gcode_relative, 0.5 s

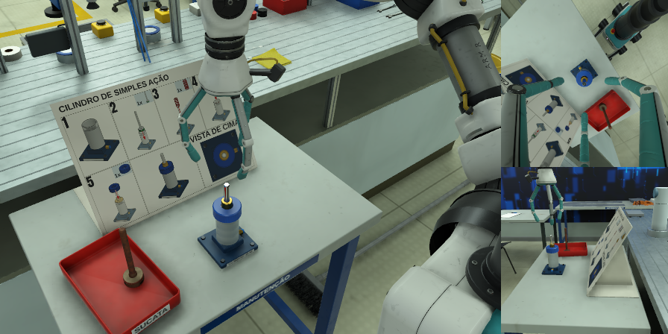R 478 -7 245, 0 0 -100, -30 95 0, 94, tips 0 -54 199, 46 27 199, -46 27 199. Camera -2 392 742, 55 -53 -64, -68 -74 2

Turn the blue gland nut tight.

G91 G1 X0.0 Y0.0 Z0.0 A0.0 B0.0 C0.0 S94.7
